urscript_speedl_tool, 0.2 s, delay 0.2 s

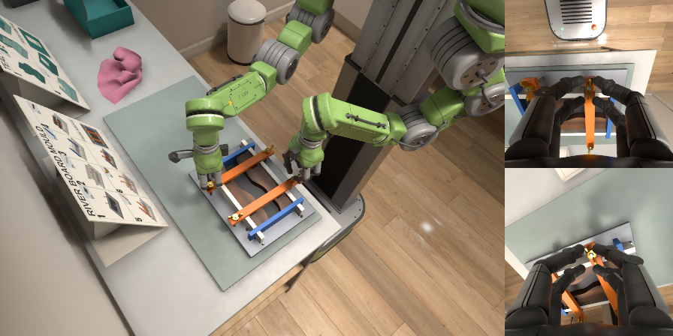R -56 844 470, 0 100 -6, -26 6 96, 11, tips 18 -13 146, 18 13 147, -18 13 147, -18 -14 147. L 193 843 507, 0 100 0, 56 0 -83, 11, tips 18 13 147, 18 -14 147, -18 -13 147, -18 13 147. Base. Camera 1789, 6 85 52, 100 -7 0

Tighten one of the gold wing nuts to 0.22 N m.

speedl(in_tool([0.004, 0.000, -0.001, -0.08, -0.03, -0.30]), a=5) # right
rq_move(233) # right
set_thumb([0.000, 0.000, 0.000]) # right
set_index([0.000, 0.000, 0.000]) # right
set_middle([0.000, 0.000, 0.000]) # right
set_ring([0.000, 0.000, 0.000]) # right
speedl(in_tool([0.000, 0.000, 0.000, 0.00, 0.00, 0.00]), a=5) # left
rq_move(232) # left
set_thumb([0.000, 0.000, 0.000]) # left
set_index([0.000, 0.000, 0.000]) # left
set_middle([0.000, 0.000, 0.000]) # left
set_ring([0.000, 0.000, 0.000]) # left
set_base([0.000, 0.000, 0.00])
